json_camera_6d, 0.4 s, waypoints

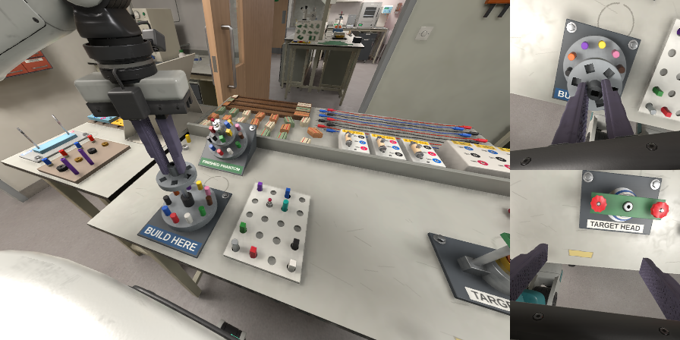R 399 98 157, 0 73 68, 93 25 -27, 128. L -165 -8 343, 0 73 68, 100 -6 6, 19. Base. Head 21 43. Camera 382, 0 -73 -68
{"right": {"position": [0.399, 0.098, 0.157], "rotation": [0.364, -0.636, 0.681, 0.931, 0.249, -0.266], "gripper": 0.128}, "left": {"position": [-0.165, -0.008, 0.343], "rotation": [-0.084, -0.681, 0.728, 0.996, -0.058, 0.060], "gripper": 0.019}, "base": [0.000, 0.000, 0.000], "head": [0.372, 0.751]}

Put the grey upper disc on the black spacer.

{"right": {"position": [0.399, 0.098, 0.157], "rotation": [0.364, -0.635, 0.681, 0.931, 0.249, -0.266], "gripper": 0.128}, "left": {"position": [-0.165, -0.004, 0.346], "rotation": [-0.084, -0.681, 0.728, 0.996, -0.059, 0.060], "gripper": 0.010}, "base": [0.000, 0.000, 0.000], "head": [0.373, 0.751]}
